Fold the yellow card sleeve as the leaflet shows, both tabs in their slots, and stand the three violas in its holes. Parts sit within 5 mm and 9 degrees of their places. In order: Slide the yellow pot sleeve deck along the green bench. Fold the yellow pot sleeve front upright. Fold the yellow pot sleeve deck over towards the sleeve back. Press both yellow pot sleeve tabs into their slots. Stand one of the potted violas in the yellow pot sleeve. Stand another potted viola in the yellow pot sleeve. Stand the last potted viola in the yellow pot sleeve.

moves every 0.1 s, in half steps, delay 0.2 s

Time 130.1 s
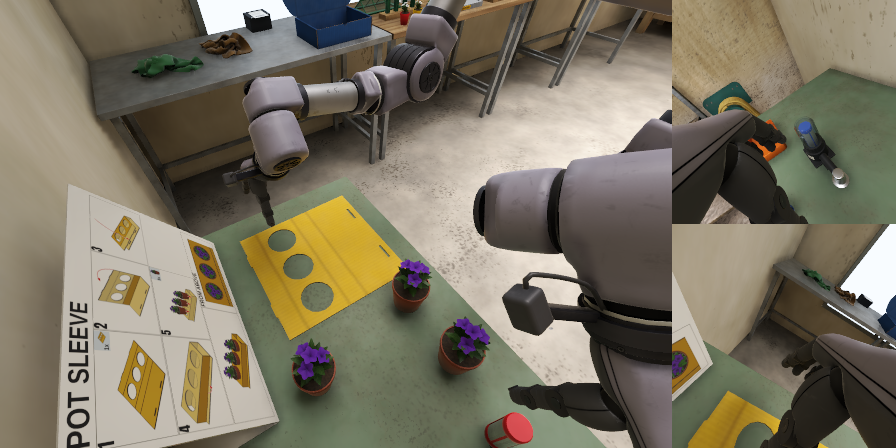C549 R453615364490599493450501587096t515488623i526605624m505606625r484606622l460602603e532567401 L544584252487599494459500591096t515512623i526395624m505394625r484394622l460398603e594577324

hold
Lt507496501i500497499m500499500
Lt537474501i501491496m500491499r500496499
Lt558443487i503475486m500478495r499486495l499495497
Lt551417467i504468477m500461482r497472485l498490493
Lt512410453i503471477m500464479r497469480l496483486
Lt487436463i502482482m500480487l496483484
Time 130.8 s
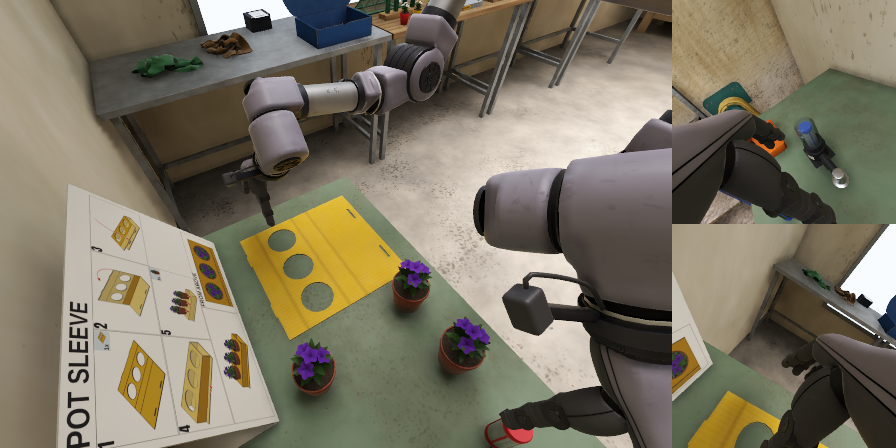C549 R453615364490599493450501587096t515488623i526605624m505606625r484606622l460602603e532567401 L544584252487599494459500591090t550490624i527386621m505384624r483389620l460397603e594577324

Lt479467481i501493492m500491492r499488488l498490489
Lt486489495i500497496m500496496
Lt493495498r500497497l500500499
Rm500498500 Lt495497498l500500499
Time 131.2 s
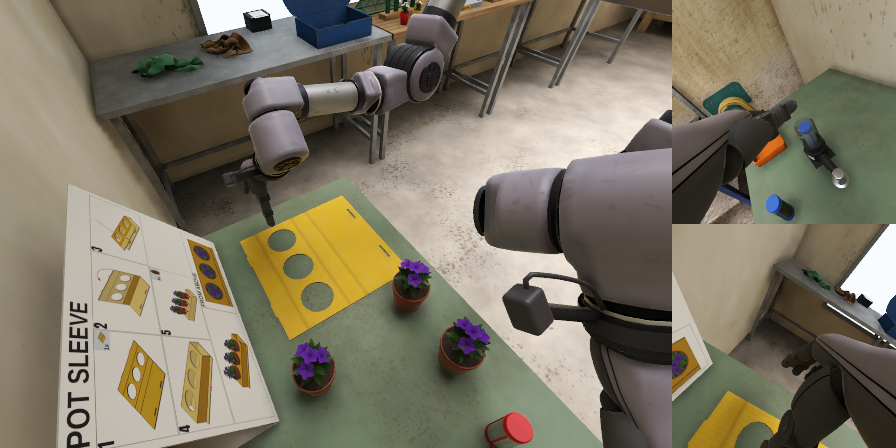C549 R453615364490599493450501587096t515488623i526605624m505606625r484606622l460602603e532567401 L544584252487599494459500591032t564401577i530359600m505350606r480358601l456379587e594577324

Rm500481499r501490501l500498501 Ll500500499
Rm500456485r504458494l505476507 Ll499497496
Rm500444462r505436467l511447495
Ri500499500m500457456r504447447l512439467 Lt499499500
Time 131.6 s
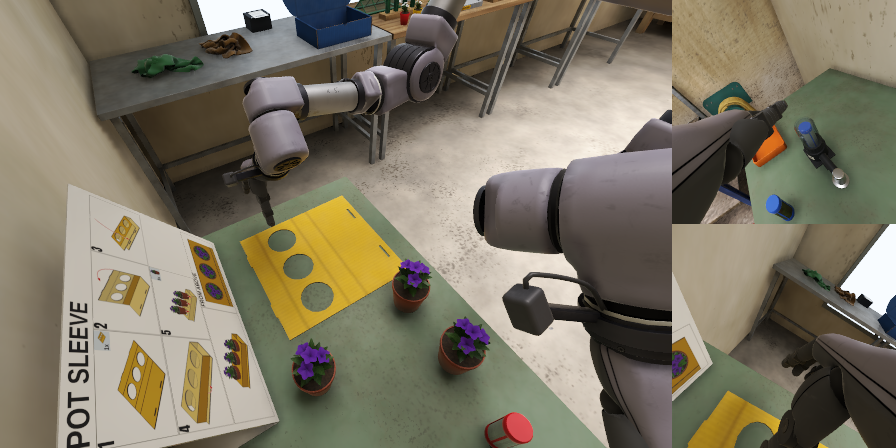C549 R453615364490599493450501587096t515488623i526605624m505602625r484604622l460602603e532567401 L544584252487599494459500591028t557397574i530360601m505347602r480355597l457382590e594577324

Rm500481467r501476456l508460453 Lt501500500
Rm500495486r500496477l502488464
Ri500501500m500499494r500499493l499501484
Ri500499500m500500496r500500495l500501494 Lt499500500
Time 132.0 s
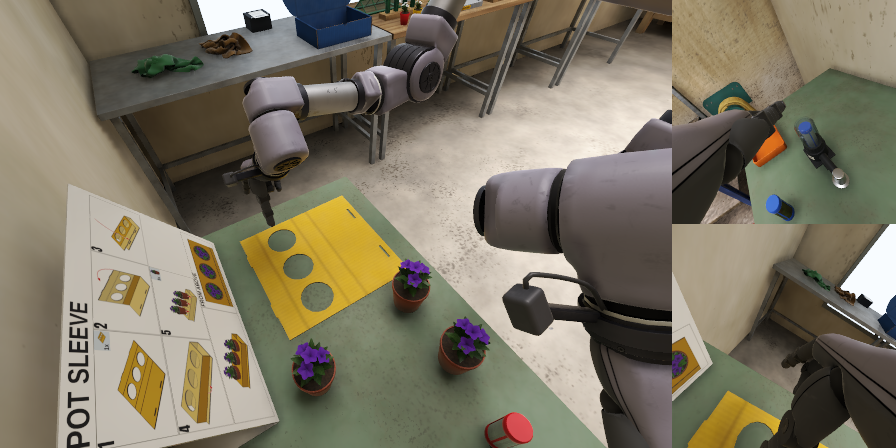C549 R453615364490599493450501587071t515488623i526604625m505544582r489539575l473537577e532567401 L544584252487599494459500591028t556396574i530360601m505347602r480355597l456380589e594577324

R490496497498498505500t500503501i499492501 L496500501500504500500
R474490493497494514500t500507501i499488501m500500498 L489498504503512501500
R457484489496490523500t500510501i499488500l500500499 L480498508505520502500
R447476487494488528500t500511501i499489496 L474498510505526502500
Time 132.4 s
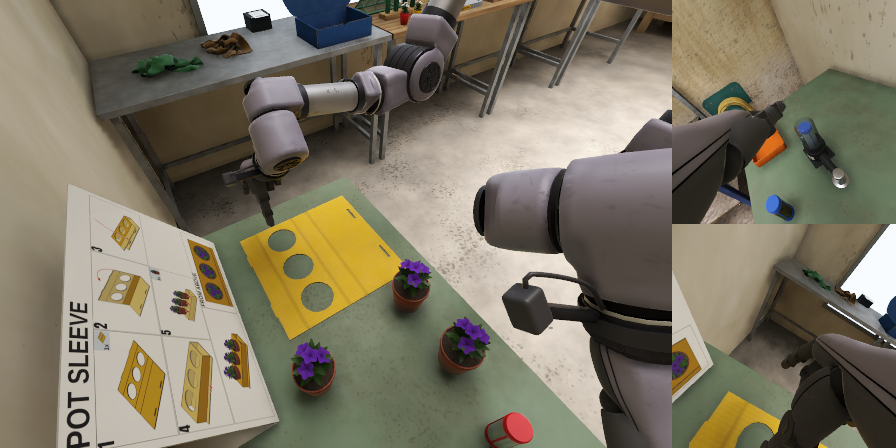C549 R452614363489599492450501586070t515488623i526602625m505544575r489540567l473538560e532567401 L544584252487599494460500592027t555396574i530360601m505347602r480355597l456380588e594577324

R445470486492486533500t500510498i499489491 L473498513505530502500
R447466485493486535500t500511493i499490487 L473498513505530502500
R450464483494486533500t500511489i499491488 L473498513505530502500
R451460481494486533500t500511486i500496494 L470498512503530503500
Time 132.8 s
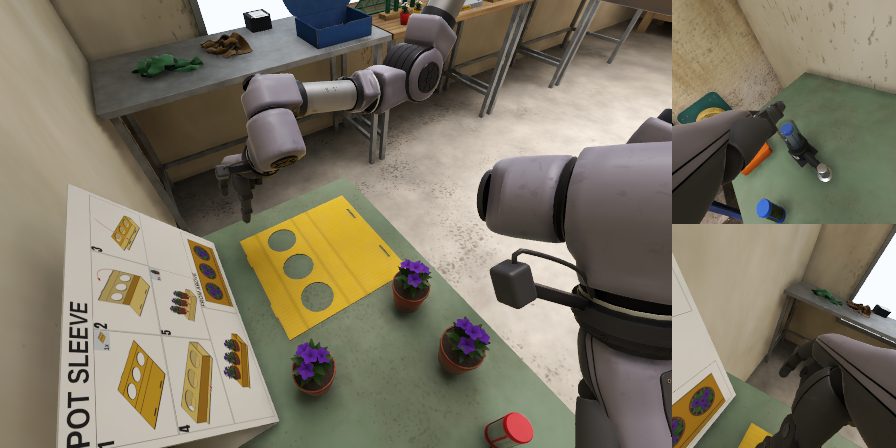C549 R440609361470594487443493582049t515501624i524585622m505543574r489540567l473538560e532567402 L539583254485599500478496597028t555396574i530360601m505347602r480355597l456380588e593577324

R454456482494484535500t500506495i500499500 L471498514503530501500
R459456484494484535500t500506501i499494498m500500498r500500498l500500499 L471498514503530501500
R461452483494484535500t500500498i500499498m500500499r500500499l500499500 L470498512501530502500
R463450483494484535500t500500498i500501500l500500501 L470498512501530502500
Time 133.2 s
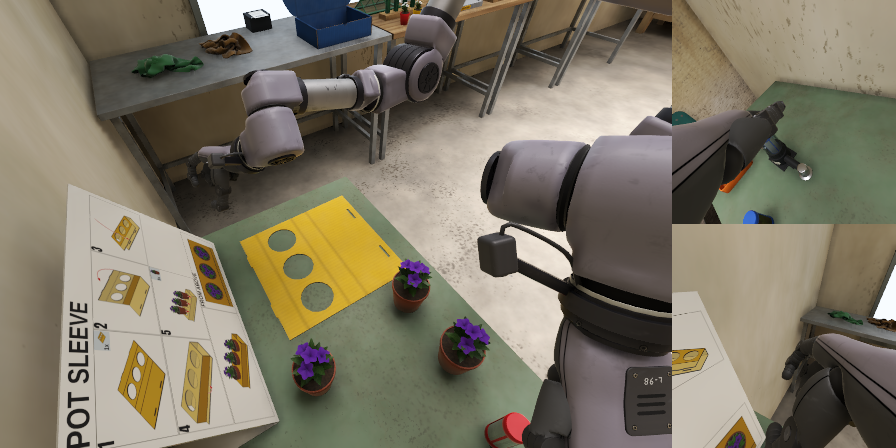C549 R429600356450584479437482576031t515515611i524577611m505543574r489540567l473538560e532567403 L532583257485599507500493600028t555396574i530360601m505347602r480355597l456380588e592576325

R470450484496486534500t500500496i500503500m500500501r500500501l500500501 L471498514501530502500
R474448484496486534500t500501497 L471500514499530503500
R476446484498484533500 L471500514499530503500
R479446485500482532500 L471500514499530503500
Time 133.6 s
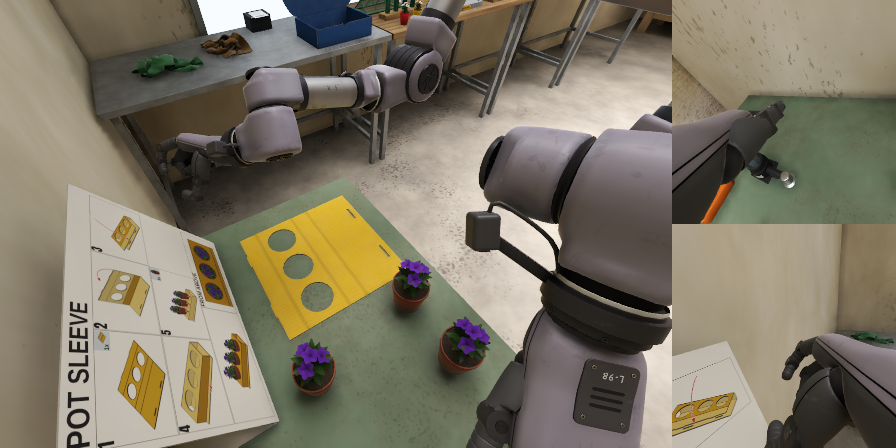C549 R421589352434568469435468569030t515516611i524577611m505543573r489540566l473537560e533568404 L526583260486598511523493597028t555396574i530360601m505347602r480355597l456380588e591576325

R485446484500482532500 L469498514499530503500
R490446487500484532500 L469500514499530503500
R493446488502484532500 L471500514497528503500
R495446487502482532500 L471500514497528503500
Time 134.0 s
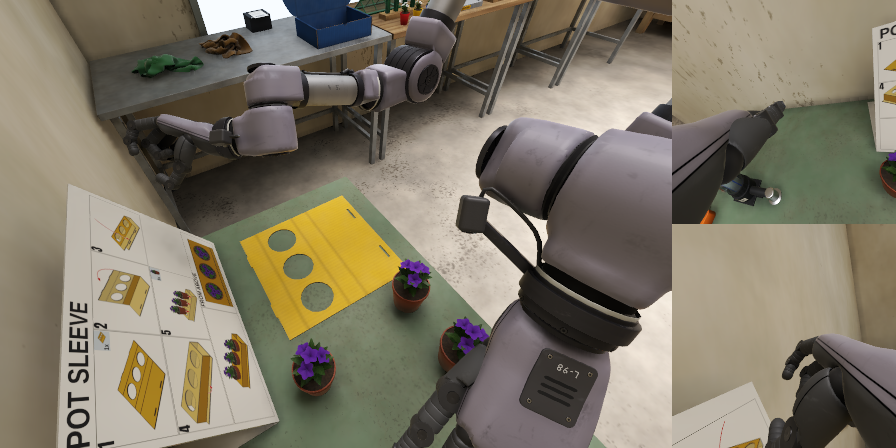C549 R416576348424550459436452561028t516517608i524576610m505543574r489540566l473537560e533569405 L519582263487598513545494589028t555396574i530360601m505347602r480355597l456380588e589575325

R497448488504482531500 L469502514497530503500
R501450491508482531500 L469502514498530505500
R504450494510482530500 L467502515498530505500
R507454497512482530500 L467502515495528504500
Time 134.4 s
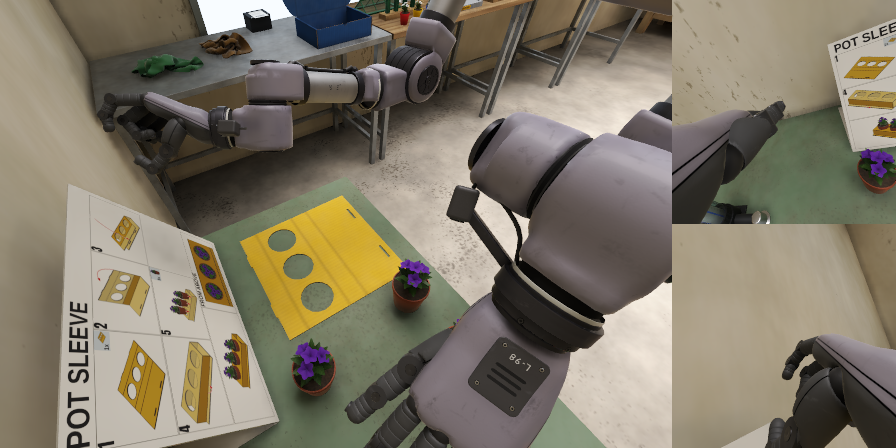C549 R414564345420533450442437552028t516517608i524576610m505543574r489540566l473537560e533570406 L513583266488598513564497577028t555396574i530360601m505347602r480355597l456380588e588574325

R506458500514484529500 L470502516495528504500
R508462503517484527500 L468504517496530506500
R512468502520484522500 L467504515494530507500
R515478494522482517500 L467502515494528507500
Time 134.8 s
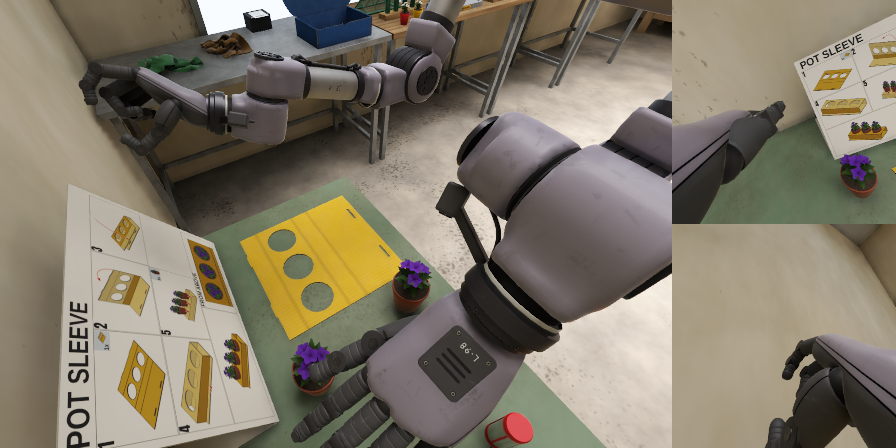C549 R416553344421520442452420537028t516517608i524576610m505543574r489540566l473537560e533571408 L506583270488598513580501560028t555396574i530360601m505347602r480355597l456380588e586573324

R520492481520476512500 L469504514496526506500
R528504467517472504500 L469506514494526507500
R526512468520474501500 L469506514494526507500
R521512483526480500500 L468506517495528509500
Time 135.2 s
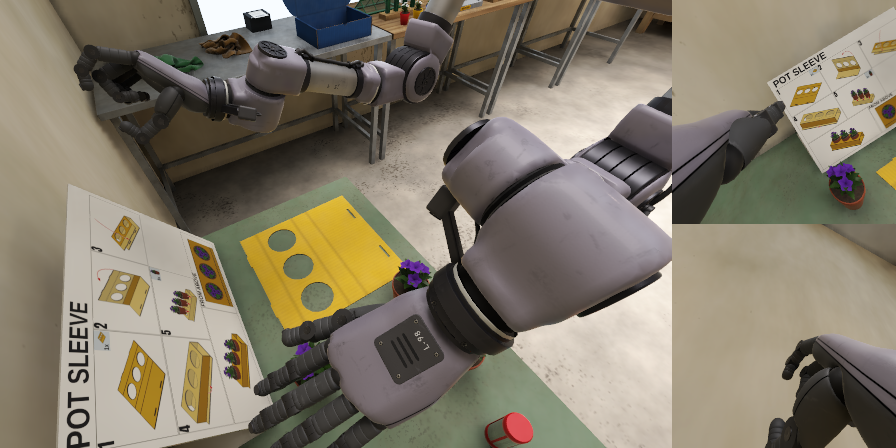C549 R419549342428520433459410517028t516517608i524576610m505543574r489540566l473537560e533572411 L498584273487598512591507541028t555396574i530359601m505347602r480355597l456379588e583572324

R513512501530484501500 L464506517495528509500l500500499
R507518517532490500500 L464508519495528509500
R502522527536496499500 L462508519494528511500
R502526527535498495500 L464508519494526511500l499497496
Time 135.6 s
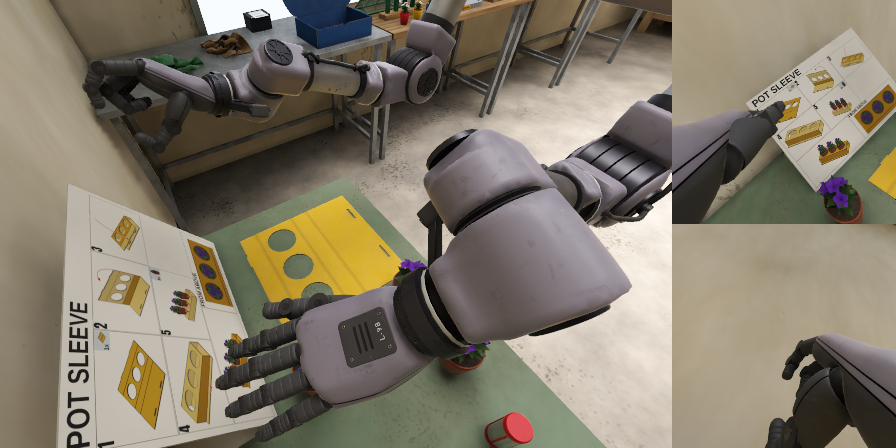C549 R424552338439532428459409494028t516517608i524576610m505543574r489540566l473537560e534572410 L491585277484598511597514521028t555396574i530359600m505347602r480355597l456380588e581570323

R504532526534498488500 L462510519494528511500
R504534526533500485500 L460510518494528511500
R506540530532502483500 L458512519494526513500
R509542533529502482500 L457512522496526512500
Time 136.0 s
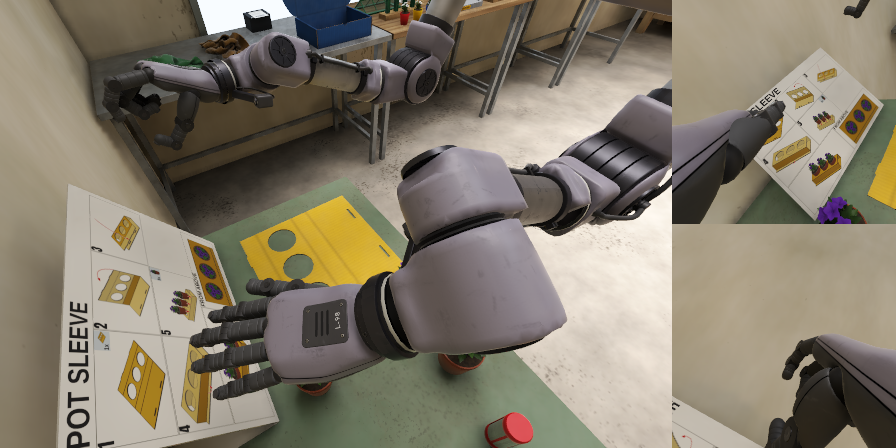C549 R425559344443553437455416469028t516517608i524576610m505543574r489540566l473537560e534573413 L483587281478597510598522499028t555396574i530359600m505347602r480355597l456381589e578567321

R512544534530504479500 L456514524496526512500
R512544536530504477500 L451514524495526515500
R513540533526504479500 L452514521497524514500
R513532532523504482500 L460514518498520512500
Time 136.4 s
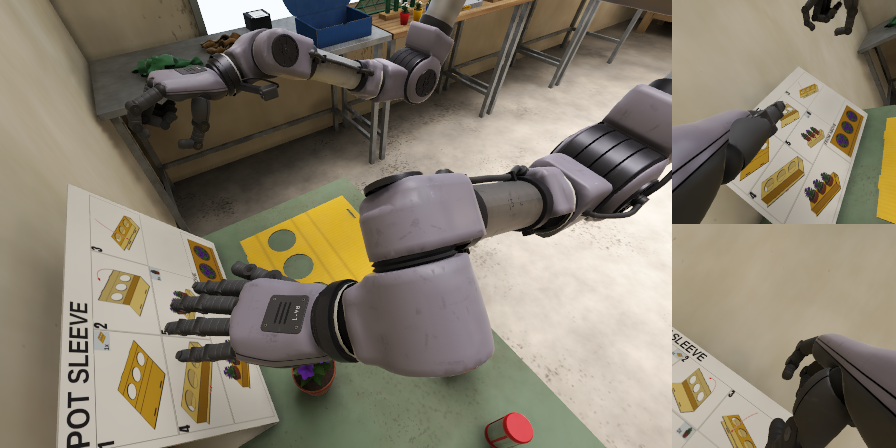C549 R427569351451573453444432453028t516517608i524576610m505543574r489540566l473537560e535574414 L473590286472595511593530478028t555396574i530359600m505347602r480355597l456380588e573563319

R511522522516504485500 L473510513499514507500
R506510510 L488504507
L496500501501500502500
R500500500
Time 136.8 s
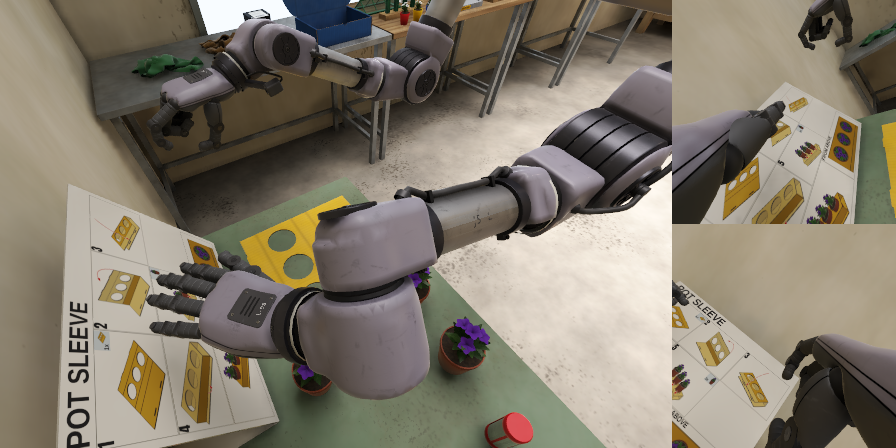C549 R430576358461586467434449445028t516517608i524576610m505543574r489540566l473537560e535574415 L464593290466593514586537464028t555396574i530359600m505347602r480355597l456380588e567556317

hold
hold
hold
B499497502
B496490506
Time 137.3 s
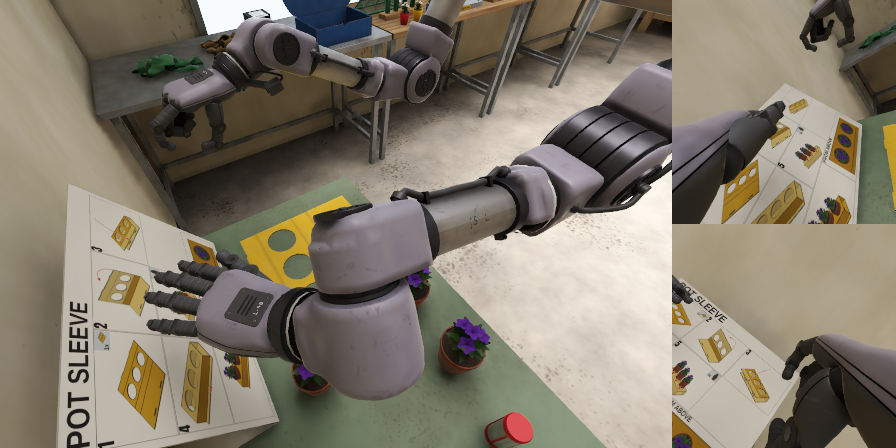C549 R431577359462587468433450445028t516517608i524576610m505543574r489540566l473537560e535574416 L463593290465593515585538464028t555396574i530359600m505347602r480355597l456380588e567556316

B493482512
B490475517
B488468521
B486461525
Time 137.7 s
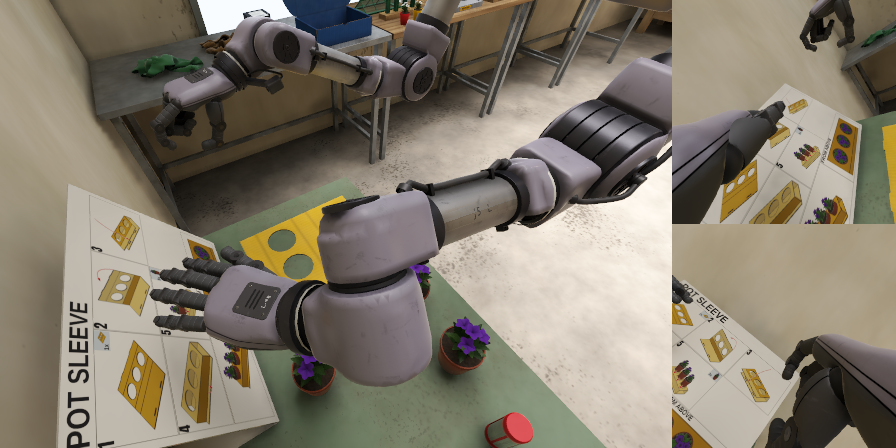C549 R431577360462587467435450443028t516517608i524576610m505543574r489540566l473537560e534574418 L465593292465593514586538466028t555396574i530359600m505347602r480355597l456380588e567556320

B484455529
B482450533
B480446535
B479442537
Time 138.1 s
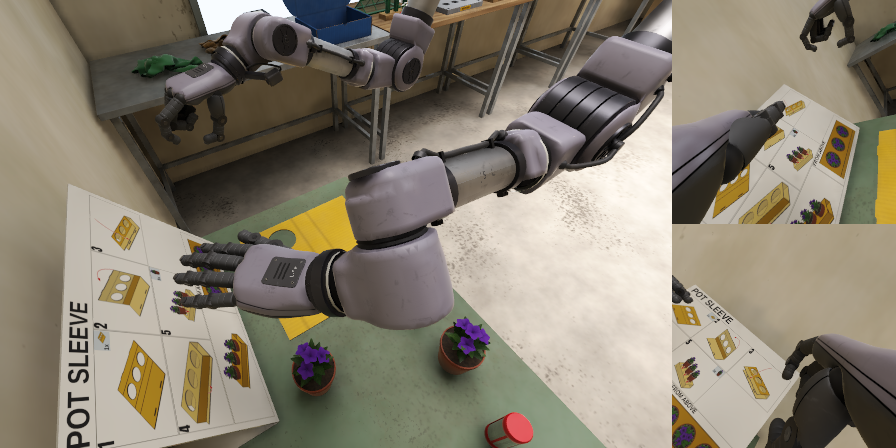C549 R431576364465587464440450438028t516517608i524576610m505543574r489540566l473537560e529574430 L471593300464593511589538473028t555396574i530359600m505347602r480355597l456380588e570556334

B478438540
B477434543
B477433543
B477434542
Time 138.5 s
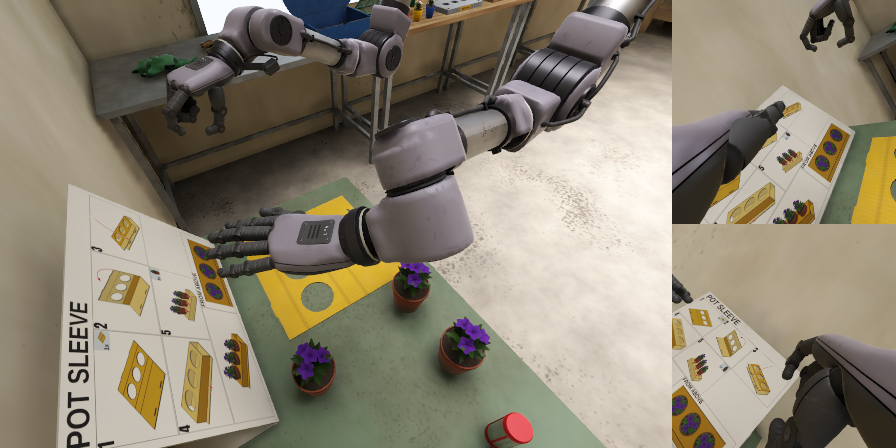C549 R430576371470587460447450431028t516517608i524576610m505543574r489540566l473537560e521574447 L477593311463593506591538484028t555396574i530359600m505347602r480355597l456380588e572556357

B477434543
B478435543
B478437542
B479440539
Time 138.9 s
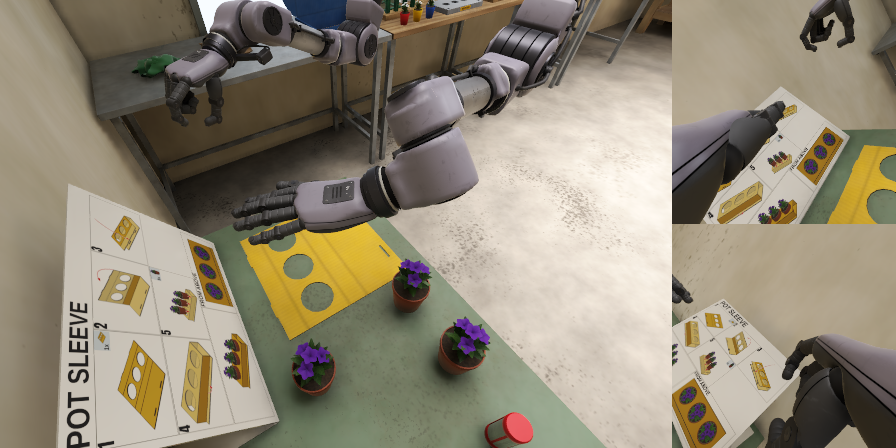C549 R428577378475587457457450425028t516517608i524576610m505543574r489540566l473537560e508574466 L483593326462593502592538496028t555396574i530359600m505347602r480355597l456380588e571556383

B480444536
B482450532
Ll500500499 B484456529
R501500497 B485460526
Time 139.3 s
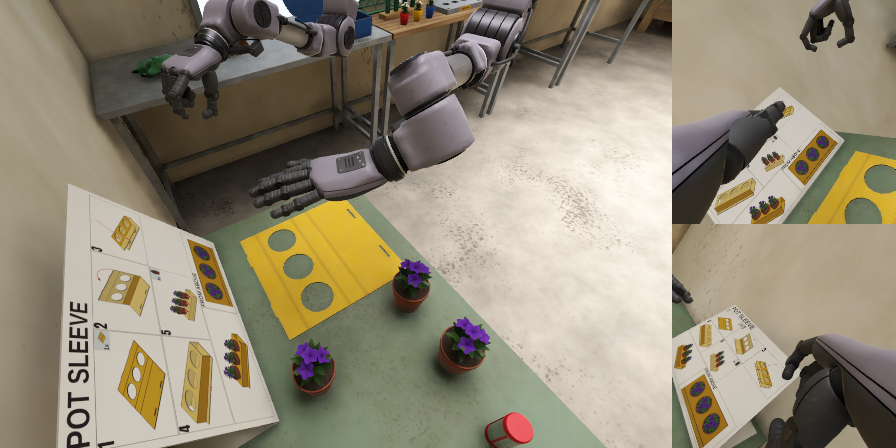C549 R426577385480587454466450420028t516517608i524576610m505543574r489540566l473537560e495574481 L486593339462593497592538507028t555396574i530359600m505347602r480355597l456379587e567556406

L500500500 B487466522
Ll499497496 B490473517
B493481513
B496489508
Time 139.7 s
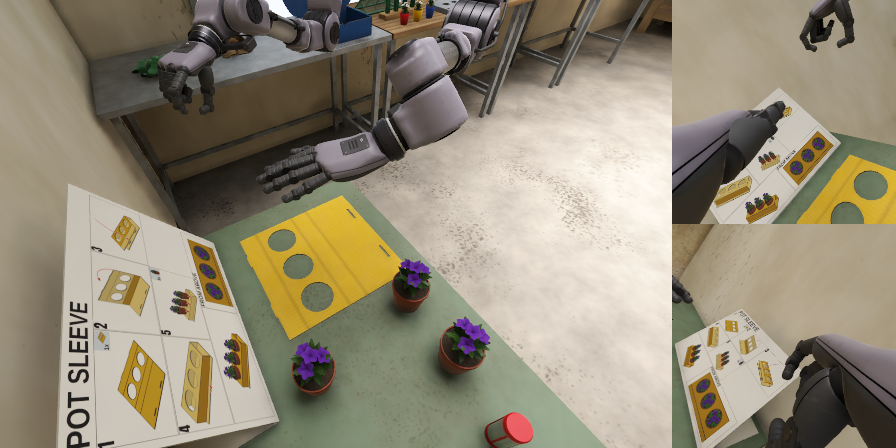C549 R424577388484587453472450418028t516517608i524576610m505543574r489540566l473537560e485574490 L487593347463593494592538513028t555396574i530359600m505347602r480355597l457381590e563556422

hold
hold
Li500499499
hold
